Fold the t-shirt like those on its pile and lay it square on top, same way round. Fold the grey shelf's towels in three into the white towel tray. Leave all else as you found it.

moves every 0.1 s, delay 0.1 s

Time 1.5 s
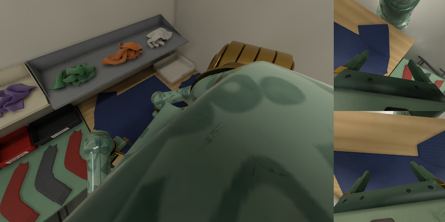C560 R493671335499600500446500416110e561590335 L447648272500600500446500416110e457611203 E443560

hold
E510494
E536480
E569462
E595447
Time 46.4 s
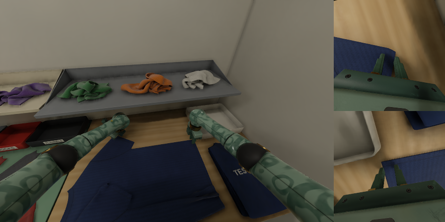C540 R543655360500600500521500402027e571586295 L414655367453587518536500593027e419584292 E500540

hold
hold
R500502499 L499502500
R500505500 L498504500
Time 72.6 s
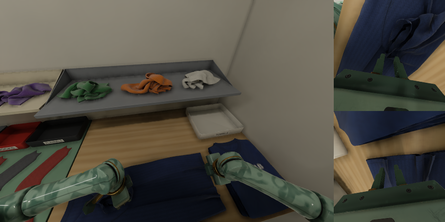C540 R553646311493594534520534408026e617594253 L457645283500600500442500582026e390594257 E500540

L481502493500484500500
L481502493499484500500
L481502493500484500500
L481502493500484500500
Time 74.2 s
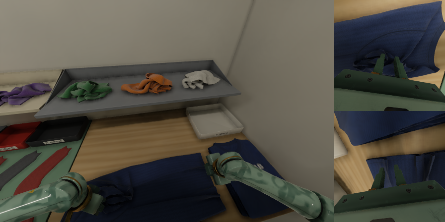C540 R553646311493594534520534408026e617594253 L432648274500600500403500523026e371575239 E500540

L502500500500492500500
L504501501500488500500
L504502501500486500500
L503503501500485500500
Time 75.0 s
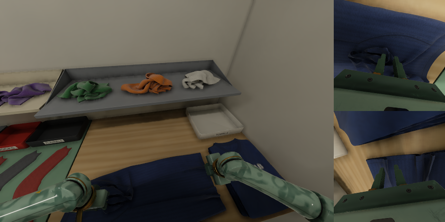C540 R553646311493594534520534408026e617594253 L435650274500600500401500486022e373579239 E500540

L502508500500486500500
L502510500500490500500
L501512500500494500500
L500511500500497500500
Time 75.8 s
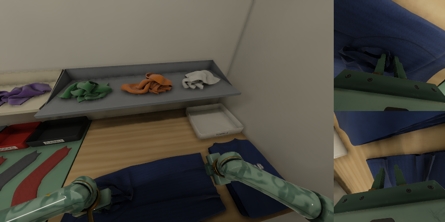C540 R553646311493594534520534408026e617594253 L436657275500600500406500466022e376583238 E500540

hold
L500500500500500500490
L500500500500500500490
L500500500500500500494
L500499500500500500494
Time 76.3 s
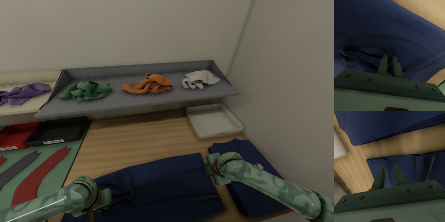C540 R553646311493594534520534408026e617594253 L436657275500600500406500466011e376583238 E500540

hold
hold
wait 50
L499494499500501500500
L499488498500502500500
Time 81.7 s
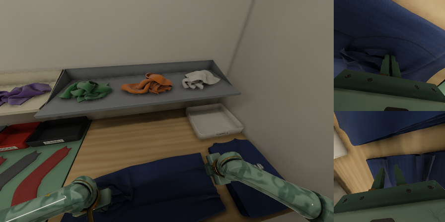C540 R553646311493594534520534408026e617594253 L436657275500600500406500466004e376583238 E500540

L499483497500502500500
L498483496500503500500
L497486493500505500500
L497490490500508500500
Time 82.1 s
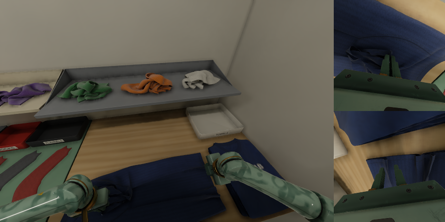C540 R553646311493594534520534408026e617594253 L435651274500600500405500469004e374579239 E500540

L497493485500510500500
L497495481500511500500
L497498480500510500500
L497502482500510500500
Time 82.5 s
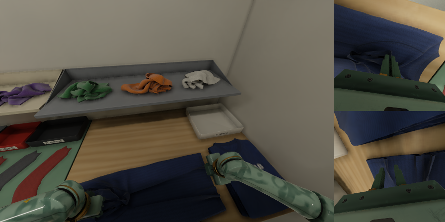C540 R553646311493594534520534408026e617594253 L434648269500600500402500481004e371574236 E500540

L498508485500509501500
L499512486499508501500
L500512490499506500500
L500510493500504500500
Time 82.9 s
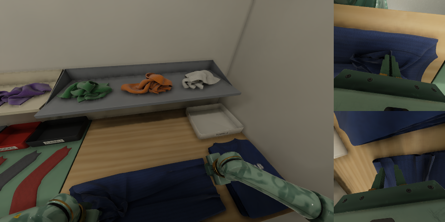C540 R553646311493594534520534408026e617594253 L433650262500600500400500495004e370573234 E500540

L500506497
L500502499500501500500
hold
hold
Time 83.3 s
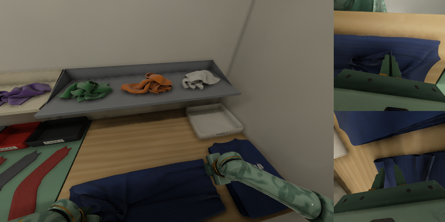C540 R553646311493594534520534408026e617594253 L433653259500600500400500500004e371574233 E500540

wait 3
L500498501
L499493506499500499500
L497488512498501499500
L496482518497502499500
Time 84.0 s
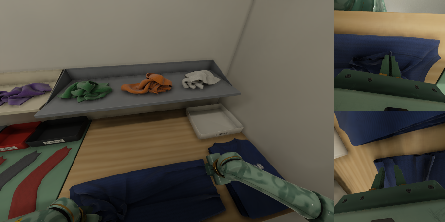C540 R553646311493594534520534408026e617594253 L433652260500600499400500500004e370573234 E500540

L495478522496502499500
L495476524496502499500
L495476525496501499500
L495476524495501499500
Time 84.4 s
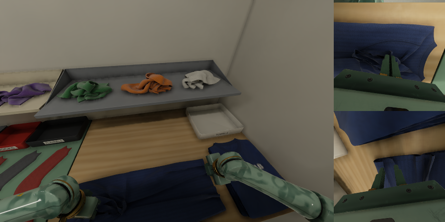C540 R553646311493594534520534408026e617594253 L431643269502600494400502503004e369569238 E500540

L495476524495502500500
L495475525498502500500
L495474525500502500500
L495473524503502501500
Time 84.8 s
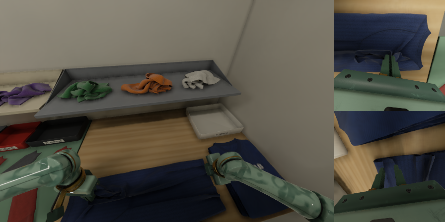C540 R553646311493594534520534408026e617594253 L429633280502599489400503505004e369567244 E500540

L495470525506501501500
L494469526508501502500
L494469526508502502500
L495470525508502502500
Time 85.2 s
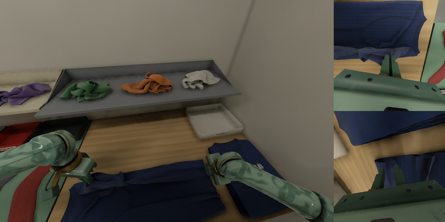C540 R553646311493594534520534408026e617594253 L426620291501600496400501507004e369564248 E500540

L495472526508501501500
L495478527508501501500
L494485527508502502500
L494493529511502503500
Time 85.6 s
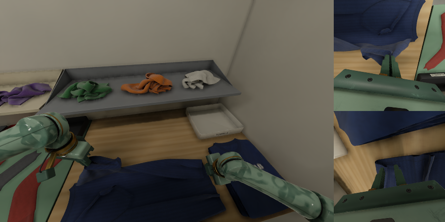C540 R553646311493594534520534408026e617594253 L424610301499600506400498509004e369561252 E500540

L494501531513501503500e504513502
L494509533515501503500
L493515535516501504500
L494519535517502504500
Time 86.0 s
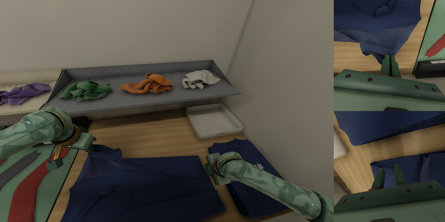C540 R553646311493594534520534408026e617594253 L421609316495597525401492511003e371566254 E500540

L495521533516502504500
L495521531514501503500
L495521529511500502500
L495523527509500502500
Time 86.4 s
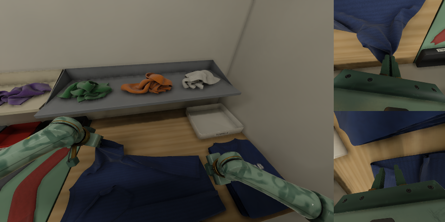C540 R553646311493594534520534408026e617594253 L418617330490589545402484510003e374574253 E500540

L496524526508500502500
L496525524507500501500
L496525523507500501500
L497521517506500501500
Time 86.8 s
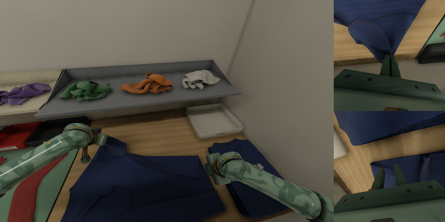C540 R553646311493594534520534408026e617594253 L417626340488583554402481508003e379582254 E500540

L499516511505500501500
L499508506
hold
hold
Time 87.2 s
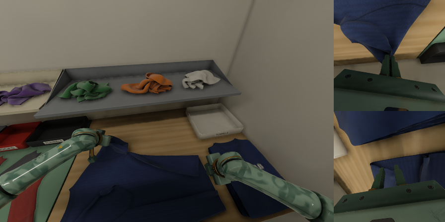C540 R553646311493594534520534408026e617594253 L415634347487579560402479507003e382586255 E500540

L500500499
hold
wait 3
R496502499497503499504
R493504498494506499500
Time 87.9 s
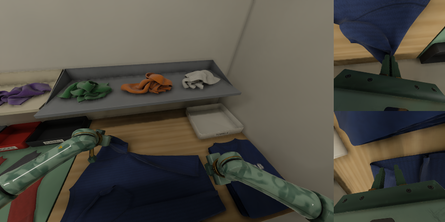C540 R553646311493594533519534408026e617594253 L415634347487579560402479507003e382586254 E500540

R489507498491508499500
R487508498489509500500
R486508498489510500500
R486508498489510499500
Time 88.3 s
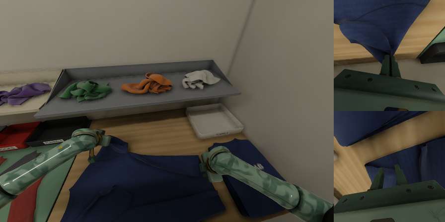C540 R548649310497598520508520402030e610598258 L415634347487579560402479507003e382586254 E500540

R486508498489511499500
R486507498489510499500
R489505497491508500500
R493503498494505500500
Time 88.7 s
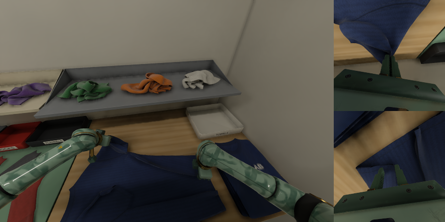C540 R541652310500600504493504400030e601601264 L415634347487579560402479507003e382586254 E500540

R496502499497503500500
R498500500499501500500
hold
hold
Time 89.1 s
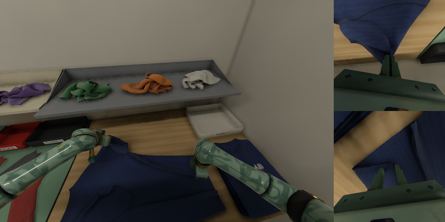C540 R540653309500600500489500401030e598602266 L415634347487579560402479507003e382586254 E500540

R500504500
R499507500
R498508500
R497508500
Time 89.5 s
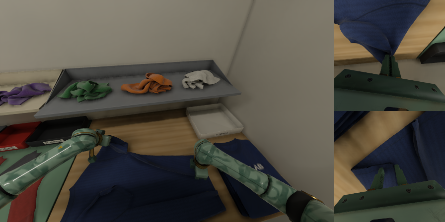C540 R540655309500600500489500401030e598602266 L415634347487579560402479507003e382586254 E500540

R497508500
R498507500
R499505500
hold
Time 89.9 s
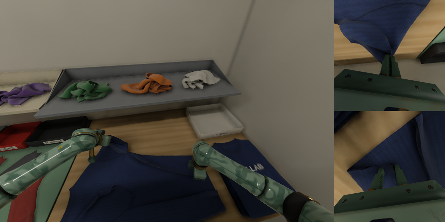C540 R539658310500600500489500401030e596604266 L415634347487579560402479507003e382586254 E500540

hold
R500500500500500500490
R500500500500500500490
R500500500500500500490
R500500499500500500490
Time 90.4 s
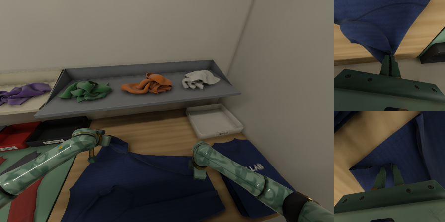C540 R539658310500600500489500401020e596604266 L415634347487579560402479507003e382586254 E500540

R500500499500500500492
R500500499500500500495
hold
hold
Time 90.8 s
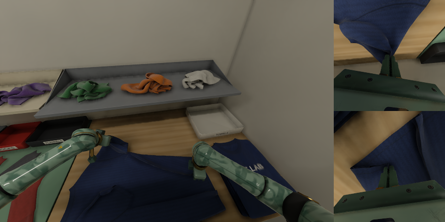C540 R539658310500600500489500401003e596604265 L415634347487579560402479507003e382586254 E500540

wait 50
R502497503500498500500
R503493505500497500500
R504492506500497500500
R503491506500497500500
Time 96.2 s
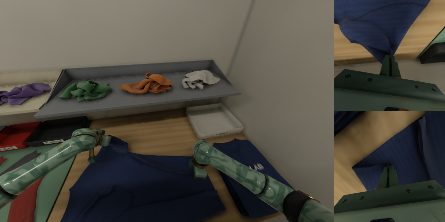C540 R539657311500600500492500400003e597603266 L415634347487579560402479507003e382586254 E500540

R503491507500497500500
R503492506500497500500
R502495503
hold
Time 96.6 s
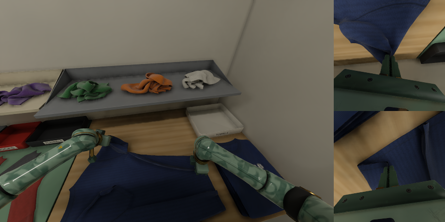C540 R541653314500600500496500400003e597601268 L415634347487579560402479507003e382586254 E500540

R500499500
hold
hold
hold
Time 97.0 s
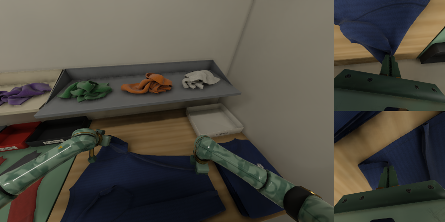C540 R541653314500600500496500400003e598601269 L415634347487579560402479507003e382586254 E500540

hold
hold
R503492505501498500500e501499500
R506484512503496501500 L500499499
R508478519504495501500 L500499499499500500500
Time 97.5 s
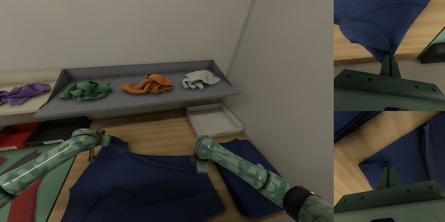C540 R541652314500600501497501400003e598601269 L415634347487579560402479507003e382586254 E500540

R509477523505494500500 L500498498
R508479526506494500500 L500498498
R506484527506494501500 L499497497499500500500
R505491528505494501500 L499497496
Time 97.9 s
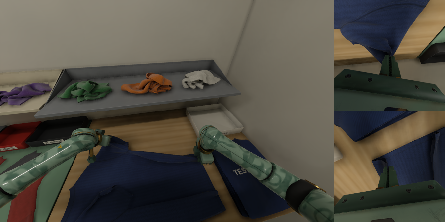C540 R544643324499600508506508401003e600597273 L415633347487579560402479507003e382586254 E500540

R504497530503494500500 L500496496499500499500
R502503533500494499500 L501495496498500499500
R502506536498495499500 L501494495497500500500
R501507532498496499500 L500493493497500500500
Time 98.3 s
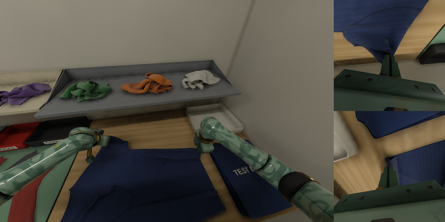C540 R546641337498599512515512402003e596595278 L415632345488581558402480507003e381585254 E500540

R500505524499496499500 L501491490497500499500
R500502512501497500500 L502487486495501499500
R500498502504499500500 L503484481493501499500
R502496496505500500500 L503480476492500498500
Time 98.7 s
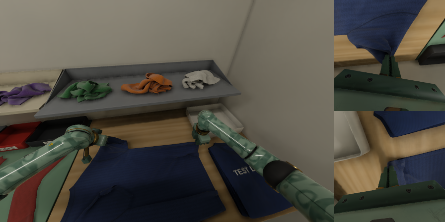C540 R546643348498600509520510403003e590593284 L416628341489584553402481509003e379582254 E500540

R502495493505500501500 L504478472492500498500
R502495493506500502500 L505478472491500498500
R502495492506500501500e510507486 L505479472489500498500
R502495490506500501500e510506486 L504480472488500498500
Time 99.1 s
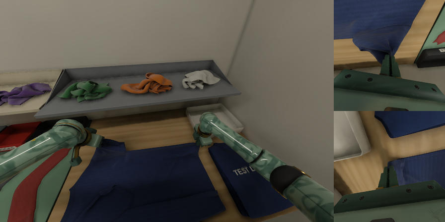C540 R547642346496598517520518404003e594594280 L418619330491590543402485511003e375575252 E500540

R501495488506500501500 L504481473488500498500
R502495490505500501500 L504485478490500498500
R502496493504500501500 L502489485493500499500
R501498496 L501494492496500500500
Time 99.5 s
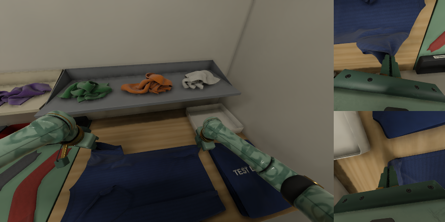C540 R547640342495597525520525405003e599596274 L419612320494595530401490513003e372568253 E500540

L500498497498500500500
hold
L500500500
hold
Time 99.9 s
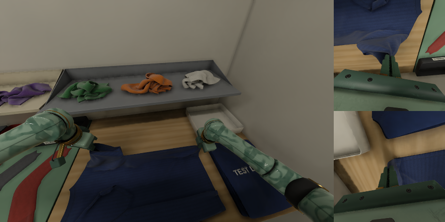C540 R548639340495596527520528406003e600596273 L419610318494597525401491513003e371567253 E500540

hold
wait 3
R500501498501500500500 L500500497499504500500
R501502496502500500500 L500501493497508501500
R501502494503500501500 L501502489496512502500
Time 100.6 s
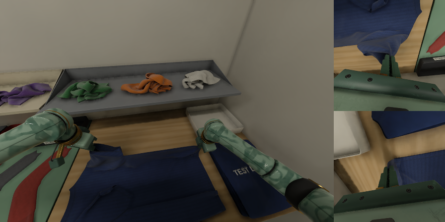C540 R548640340495596528520529406003e600596273 L420610317495597524402491517003e371566253 E500540

R501503493504500501500 L502503486495515502500
R502504492505500501500 L502505485494516502500
R501505491504500501500 L501507484494516502500
R501505492504500501500 L502508484495516502500
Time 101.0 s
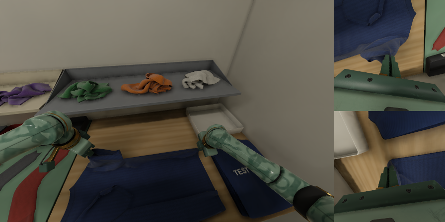C540 R548641337493594533519534408003e603598269 L420612312497598519407490536003e370565252 E500540

R501505492505500501500 L503508484495516502500
R501506490505500501500 L503511483496516502500
R501507490505500501500 L503515482496516501500
R501508490505500501500 L504517481496516501500
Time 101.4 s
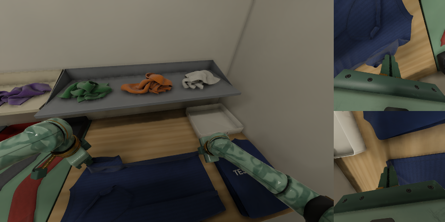C540 R548644333492591540518541411003e606599263 L421617304498599512420491560003e370565249 E500540

R501508490505500501500 L504519481496516501500
R502508490505500501500 L504519480497514501500
R502507491504500501500 L504520479498511501500
R501507491504500500500 L504520478498509500500
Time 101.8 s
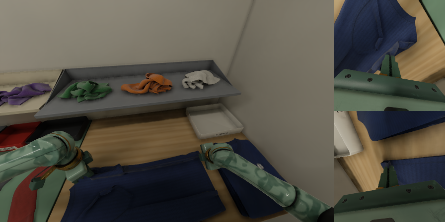C540 R549647330490588546518547414003e609600256 L423624297499600507434494575003e369566246 E500540

R501507491504500500500 L504521478498508500500
R501506490504500501500 L504521477499507500500
R501506491505500501500 L505521476499507500500
R501506491505500501500 L505521476499506500500
